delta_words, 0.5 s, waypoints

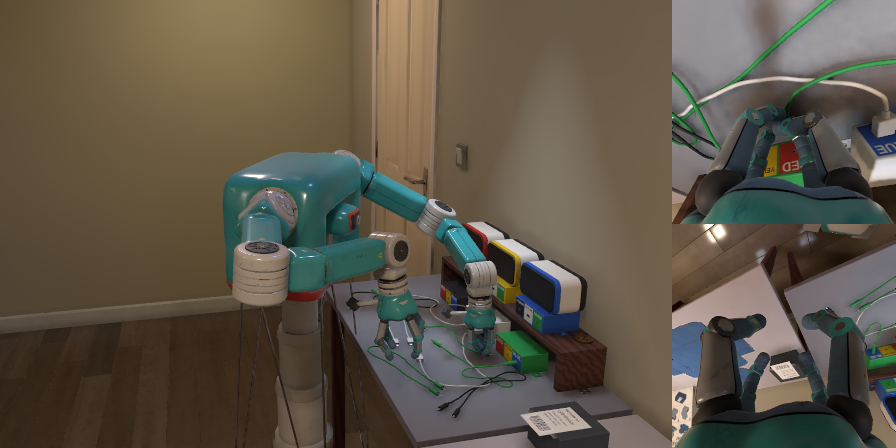R 131 601 1195, 16 99 -2, 82 -12 56, 55, tips 0 -34 123, 34 0 123, 0 34 123, -34 0 123. L 378 796 1573, 5 100 1, -64 2 77, 0, tips 0 -7 110, 6 0 122, 0 -15 127, -13 0 128. Base. Camera 816, 0 27 96, 100 1 0

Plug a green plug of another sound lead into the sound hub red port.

R right 0t500499500i500500500m500500500r500500500 L right 4 up 9 near 2 tipnear 1 ccw 19 tipright 3t500500499i497500499m499510496r511500495 B500500500
